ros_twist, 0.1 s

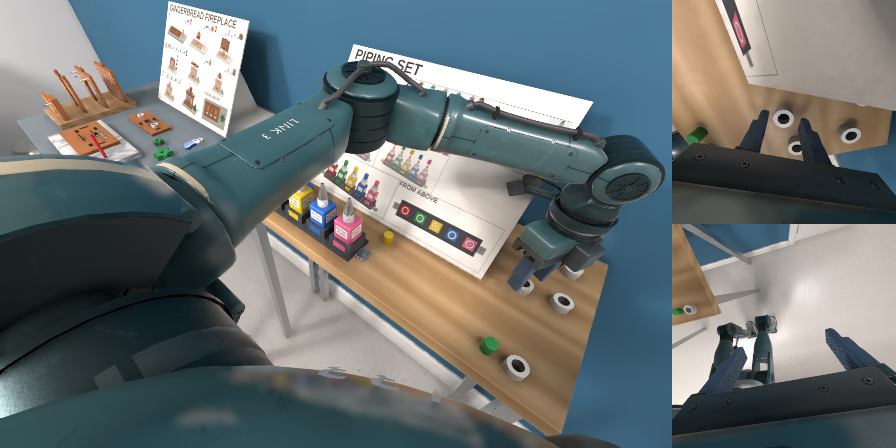R 287 -326 242, 0 0 -100, 0 -100 0, 110. L 500 -2 33, -1 -1 -100, 88 -47 0, 42. Base. Camera 89 54 432, 52 47 -72, 67 -75 0

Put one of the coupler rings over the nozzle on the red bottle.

right_twist: {linear: {x: 0.000, y: 0.000, z: 0.000}, angular: {x: 0.00, y: 0.00, z: 0.00}}
right_gripper: {position: 0.110}
left_twist: {linear: {x: 0.000, y: 0.000, z: -0.049}, angular: {x: 0.00, y: 0.00, z: 0.00}}
left_gripper: {position: 0.042}
cmd_vel: {linear: {x: 0.000, y: 0.000}, angular: {z: 0.00}}
